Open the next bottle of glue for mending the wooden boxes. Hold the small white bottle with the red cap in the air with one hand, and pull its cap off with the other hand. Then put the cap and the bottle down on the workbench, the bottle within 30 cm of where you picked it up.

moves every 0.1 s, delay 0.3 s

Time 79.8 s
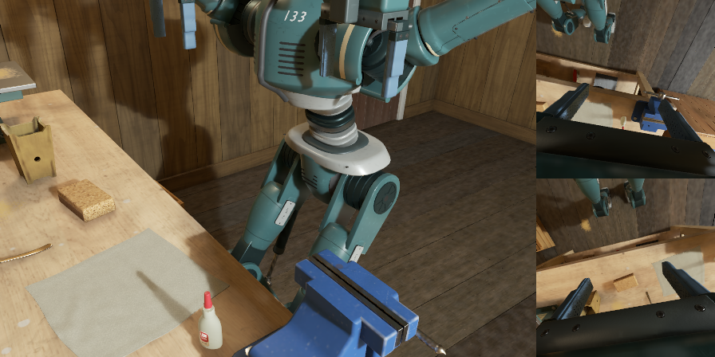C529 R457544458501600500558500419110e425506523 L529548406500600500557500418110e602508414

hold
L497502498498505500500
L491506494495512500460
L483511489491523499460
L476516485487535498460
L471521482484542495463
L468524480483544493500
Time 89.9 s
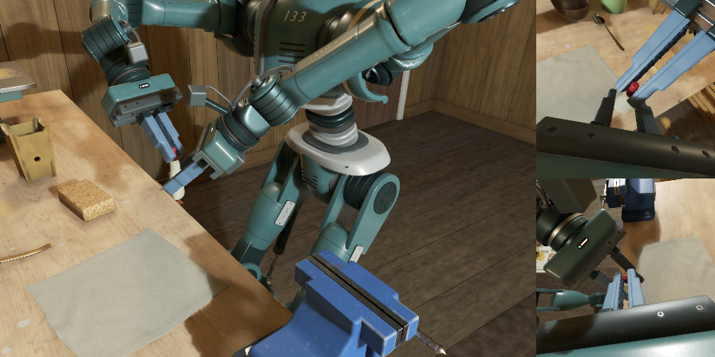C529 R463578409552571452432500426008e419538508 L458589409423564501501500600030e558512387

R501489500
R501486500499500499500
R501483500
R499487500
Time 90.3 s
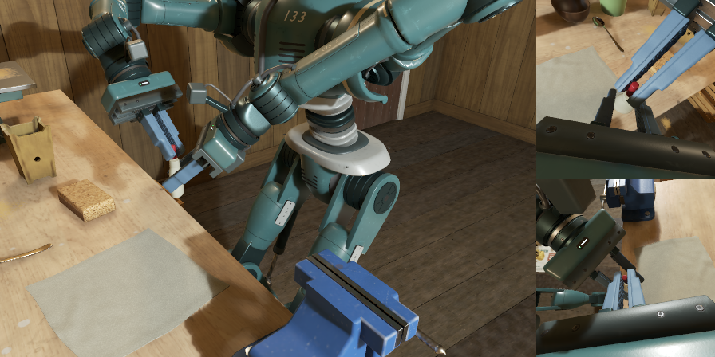C529 R463577409552572453432500426008e419537508 L458588409423563501502501600030e558512387

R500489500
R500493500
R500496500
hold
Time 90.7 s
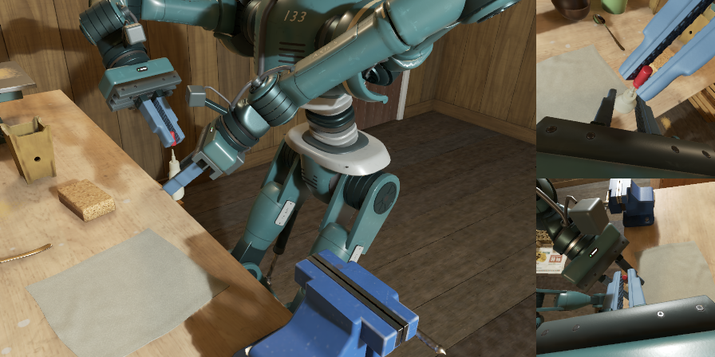C529 R463571409552571452432500426009e419535509 L458589409423564501501500600030e558512387

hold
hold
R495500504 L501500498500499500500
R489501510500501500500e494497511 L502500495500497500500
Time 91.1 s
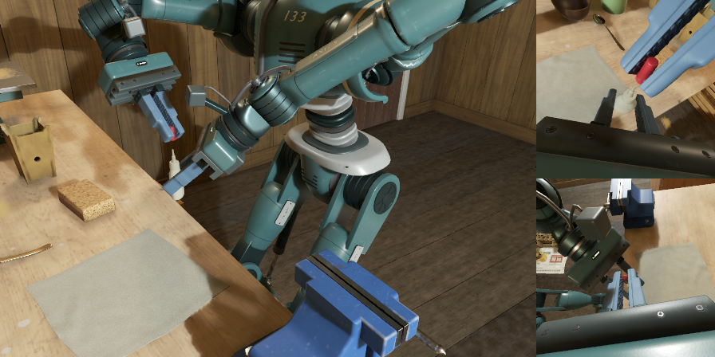C529 R463569409552571452433500426009e420534509 L458589409423564501501500600030e558512387

R482506517500503500500 L503501490500493500500e507507497
R479513520500505500500 L505502485500489500500
R482523519500508500500 L508503478500485500500
R487530517500511500500 L510503473500482500500
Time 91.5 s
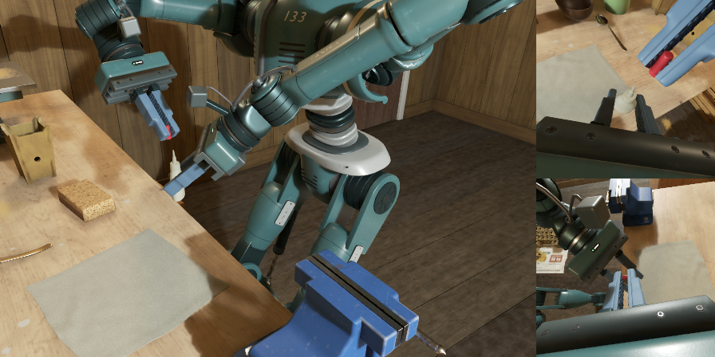C529 R460570412552571451432500427008e418533511 L458589408423564498498500600030e558512387

R490534515500513500500 L511503470500481500500
R491535514500514500500 L511503470499480500500
R491535513500514500500 L511503470499480500500
R491535513500514500500 L512503470500480500500
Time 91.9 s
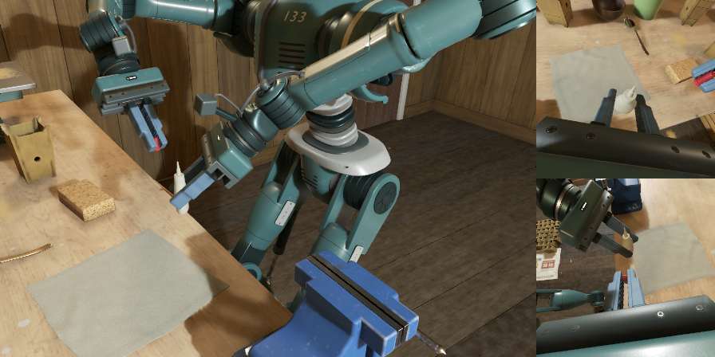C529 R453580420545570445423500437008e413535521 L462591398426564482476500597030e562516386

R491534513500514500500e504481502 L513504470500480500500
R491533512500513501500e509473494 L512504471500480499500
R493527511500511501500e511474490 L510504475499483500500
R495522509500509500500e509484490 L509504479499487500500
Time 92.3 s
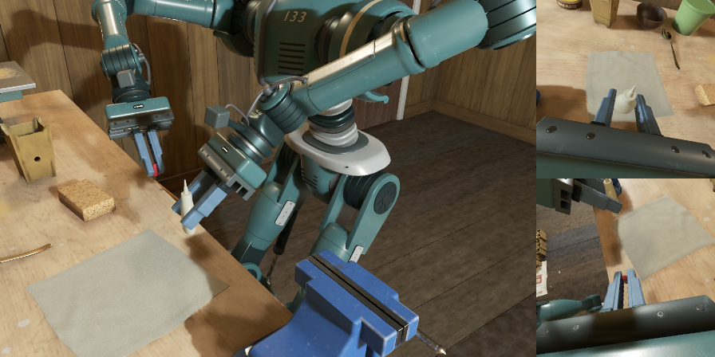C529 R450595425533570437411500454008e411533527 L467592385434564461449500586030e564519385

R497519508501507499500e499505498 L508503482500489500500
R497519506501506499500e488528509 L510506479500488500500e498504498
R496520505500506500500e485540513 L513512471500485499500e497509496
R496519503499505500500 L515520467500486499500
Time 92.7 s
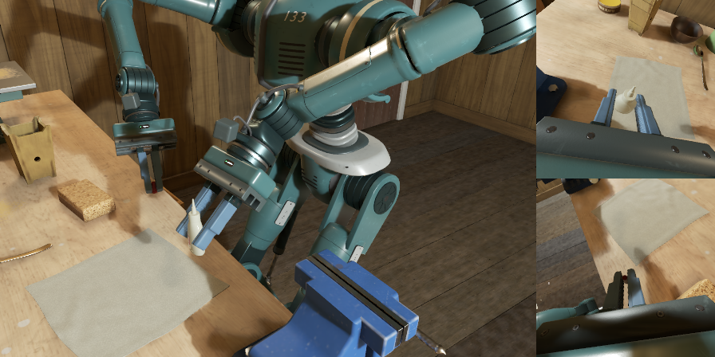C529 R447606429522571433405499468008e415524524 L471594375444564447431500572030e563520384

R498515501 L514528469500492500500
R499513500 L511531477
R500510500 L506527487500499500500
R500508500 L502521495
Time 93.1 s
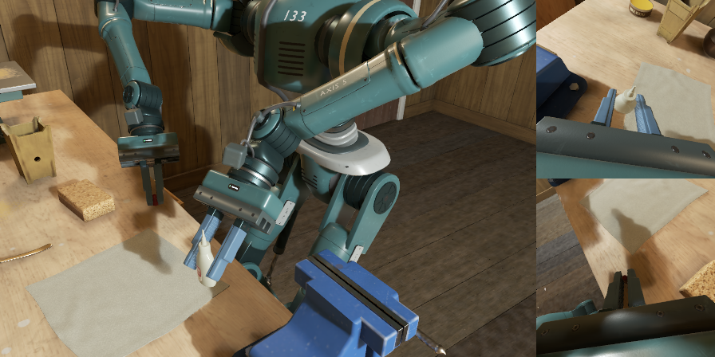C529 R446614431518570431403500475008e410537528 L476600363456565438419500558030e562523383

R500504500 L500516499
L500512500
hold
L500503501
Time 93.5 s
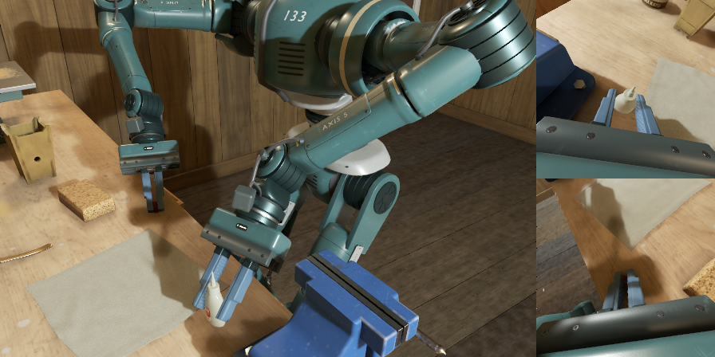C529 R446617431518570431403500475008e409542529 L478610358457564437418500557030e560529381

hold
hold
R500502500 L500502500
R500501500501500500528 L500501500501501500526
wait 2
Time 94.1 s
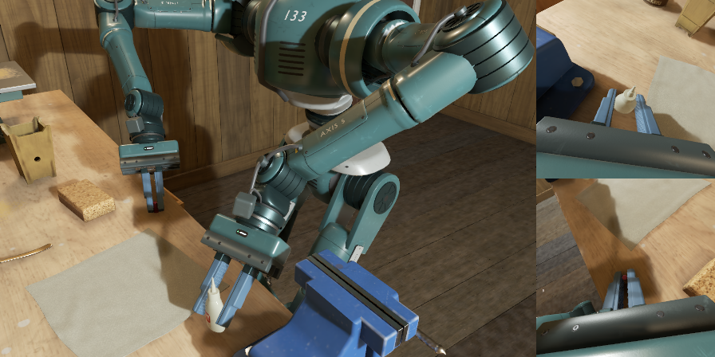C529 R446617431518570431403500475008e409543529 L478612358456564436418500557030e559530380

hold
hold
hold
R501500501 L501499501
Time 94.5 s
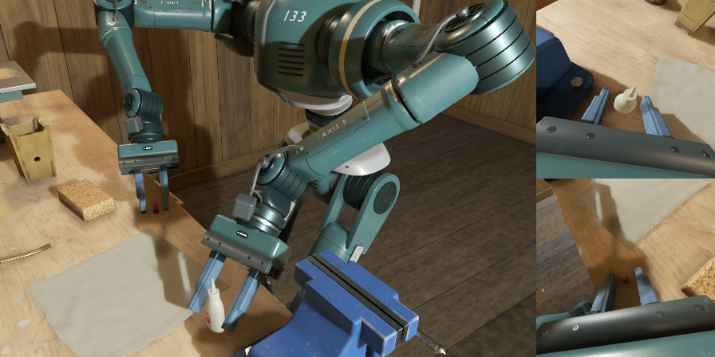C529 R445617431517570431403500475030e409542529 L478612358456564437418500557049e559530380

R500496505 L503495505
R497489511 L507489510
R494479518e500476516 L511481516
R493471522 L514474520500499500500
R493463523 L514466521e530496508
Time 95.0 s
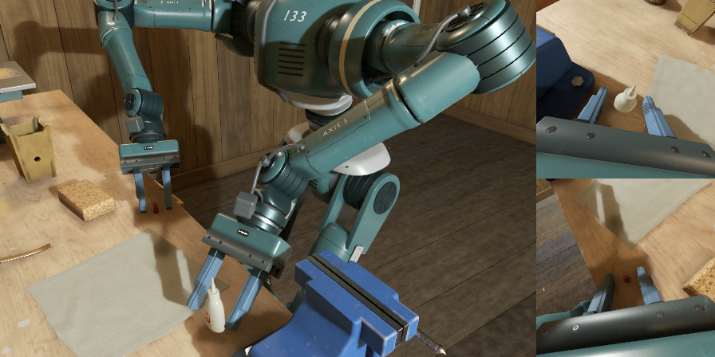C529 R446616432518570431403500475036e409542530 L479612359456564437418500557056e560530380

R493460522e506465528 L513461520
R495462518e503481532 L511463517
R497468515e502492528 L509470513
R497478510501500500500e502494519 L505479509
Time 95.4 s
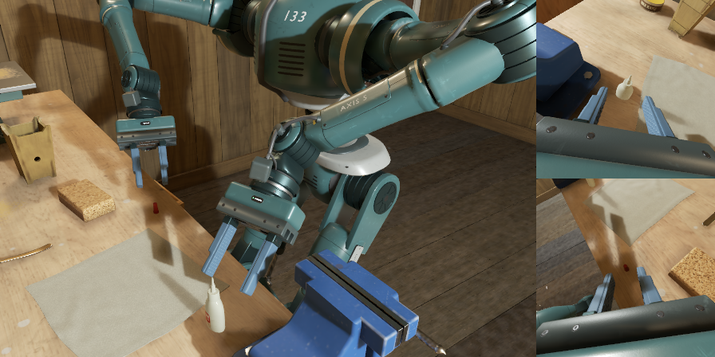C529 R443605440518570431403500475036e410529539 L484601366456564437418500557056e570528383

R498487505 L504488505
R499495502 L502495502
R500498500
hold
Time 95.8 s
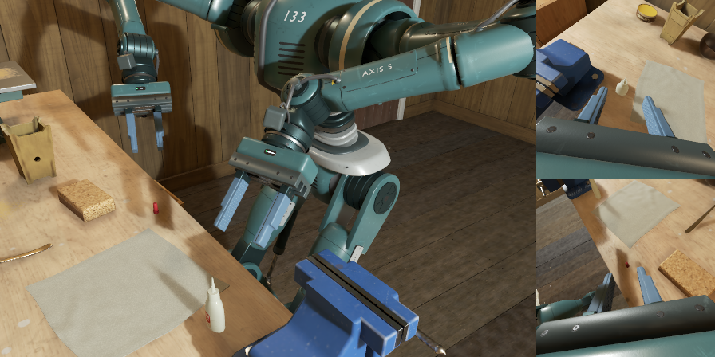C529 R442592447518570431403500475036e411523550 L488588373456564437418500557056e580528386

hold
hold
hold
hold
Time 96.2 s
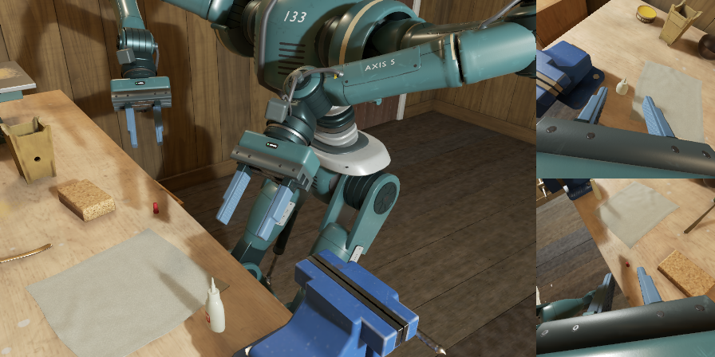C529 R442590448518571432403500475036e411523551 L489587373456565437418500557056e581528387

hold
hold
hold
hold
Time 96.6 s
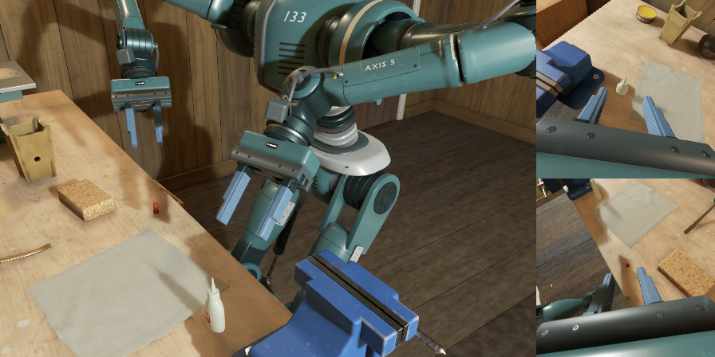C529 R442590447518571432403500475036e411523551 L489587373456564437418500557056e581528387

hold
hold
hold
hold
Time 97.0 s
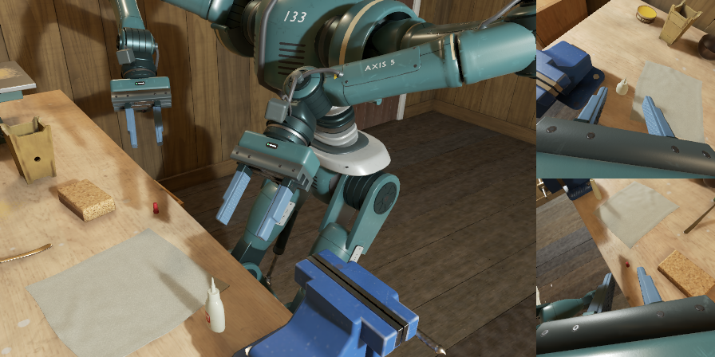C529 R442590447518571432403500475036e411523551 L489587373456564437418500557056e581528387

done
